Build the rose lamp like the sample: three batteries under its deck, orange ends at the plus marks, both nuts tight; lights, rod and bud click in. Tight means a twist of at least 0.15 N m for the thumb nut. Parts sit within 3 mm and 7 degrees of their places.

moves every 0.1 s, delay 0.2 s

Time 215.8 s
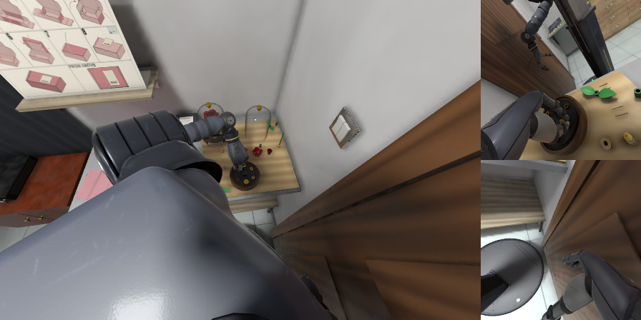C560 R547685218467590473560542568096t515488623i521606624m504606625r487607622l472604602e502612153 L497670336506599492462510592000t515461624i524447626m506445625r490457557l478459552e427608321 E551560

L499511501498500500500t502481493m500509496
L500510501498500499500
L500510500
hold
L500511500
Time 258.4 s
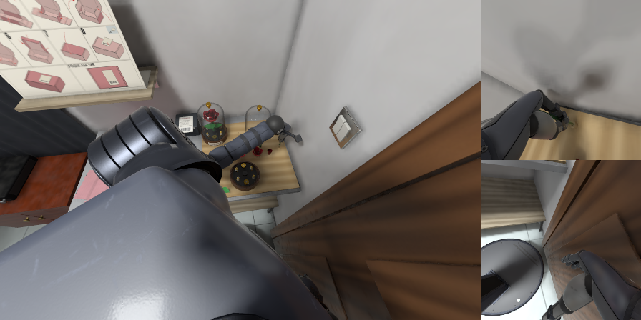C560 R547685218467590473560542568096t515488623i521606624m504606625r487607622l472604602e502612153 L554667374501600500438501422000t515456624i523451625m506447625r490459559l478460554e470626314 E551560

L462477466499524500500
L458480462499525500500
L457482460499525500500
L457486460499525500500
L456489460499525500500
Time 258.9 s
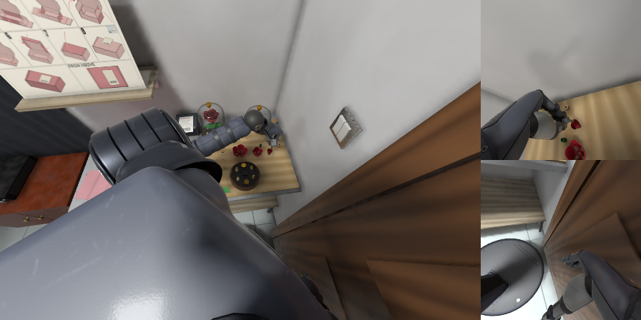C560 R547685218467590473560542568096t515488623i521606624m504606625r487607622l472604602e502612153 L536654358500600501412501452000t514455624i523451625m506448625r490458558l478459552e445621316 E551560

L456494459499525500500e446462494
L457499460499524500500e452461491
L463509466499522501500e463466492
L472518474500519501500
L484521486500513500500
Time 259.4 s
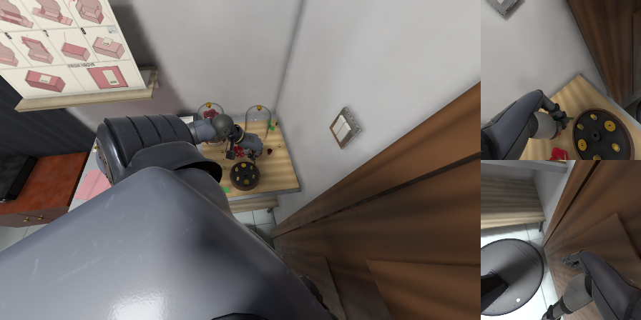C560 R547685218467590473560542568096t515488623i521606624m504606625r487607622l472604602e502612153 L512650336501600500400501496000t514455623i523451625m506448625r490458558l478459552e415603313 E551560

L494519495499507500500
L499511500
hold
hold
hold
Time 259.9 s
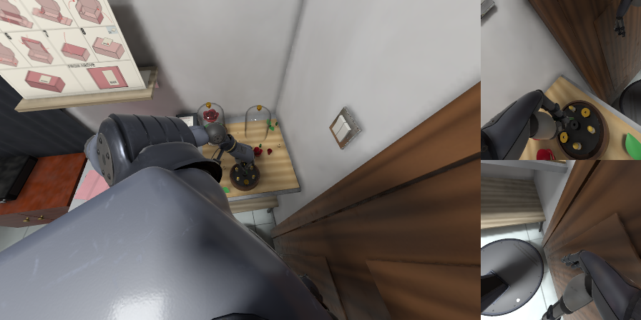C560 R547685218467590473560542568096t515488623i521606624m504606625r487607622l472604602e502612152 L506659331500600500401500513000t514455623i524451625m506448625r490458558l478459552e408596312 E551560

hold
L500500500
hold
hold
L499500501
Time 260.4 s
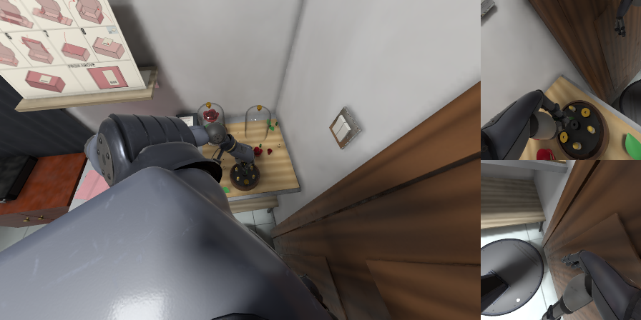C560 R547685218467590473560542568096t515488623i521606624m504606625r487607622l472604602e502612153 L506659331500600500401500513000t514455623i524451625m506447625r490458558l478459552e409596312 E551560

L498501502
L497501502
L497501502
L497501503
L497501503
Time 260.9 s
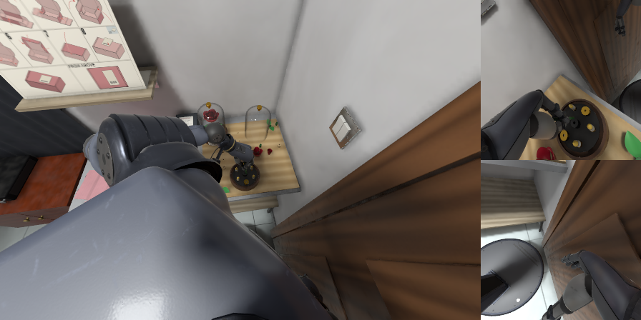C560 R547685218467590473560542568096t515488623i521606624m504606625r487607622l472604602e502612153 L505659332500600500401500513000t514455623i524451625m506447625r490458558l478459552e408596312 E551560

L497502502
L497502502
hold
L500502501
L500503500
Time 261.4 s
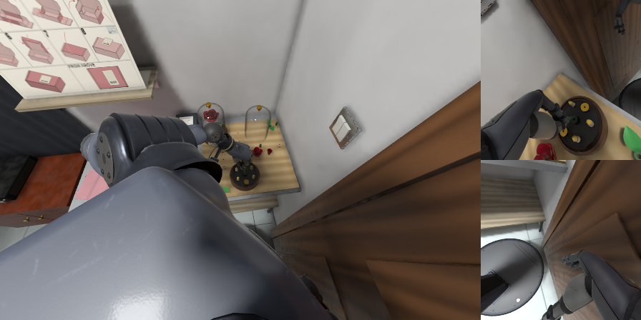C560 R547685218467590473560542568096t515488623i521606624m504606625r487607622l472604602e502612153 L504660333500600500401500513000t514455623i524451625m506447625r490458558l478459552e407595312 E551560

L500503500
L500503500
L501502500
L502501498
L503500497
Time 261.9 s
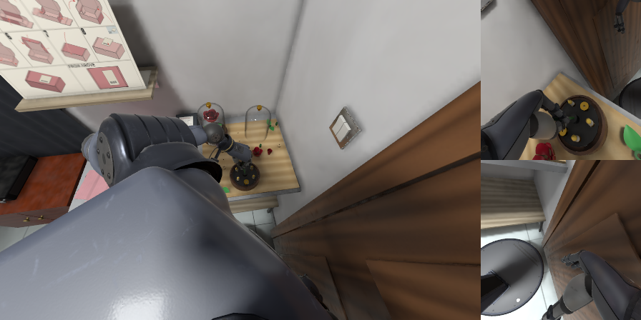C560 R547685218467590473560542568096t515488623i521606624m504606625r487607622l472604602e502612153 L504661333500600500401500513000t514455623i524451625m506447625r490458558l478459552e408595312 E551560

L504500496
L505500495
L505499496
L504499497
L502501498
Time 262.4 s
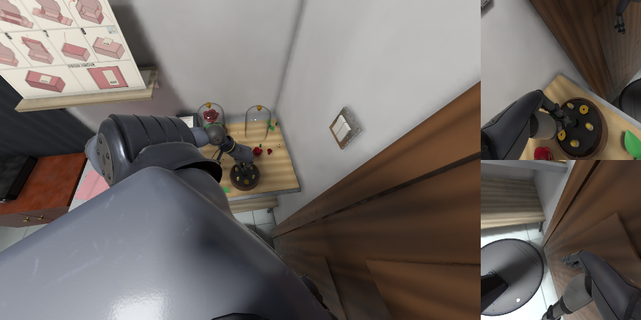C560 R547685218467590473560542568096t515488623i521606624m504606625r487607622l472604602e502612153 L506661331500600500401500513000t514455623i524451625m506448625r490458558l478459552e409597312 E551560

hold
hold
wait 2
L500503500
L501506499
L501507499
